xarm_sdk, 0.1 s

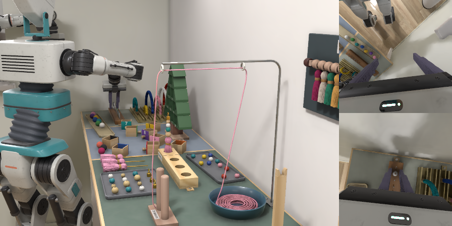R 629 -66 33, 32 22 -92, 57 -82 0, 27. L 420 180 289, 0 0 -100, 0 100 0, 128. Base. Camera -1427 -1182 548, 91 34 -23, 35 -94 0
right.set_servo_cartesian([629.4, -66.0, 32.7, 179.8, -23.0, 35.0])
right.set_gripper_position(181)
left.set_servo_cartesian([420.1, 180.1, 288.9, -180.0, 0.0, -180.0])
left.set_gripper_position(850)
base.move(0.0, 0.0, 0.0)

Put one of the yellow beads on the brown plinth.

right.set_servo_cartesian([629.4, -66.0, 54.2, 179.8, -23.0, 35.0])
base.move(-0.1, 0.0, 0.0)
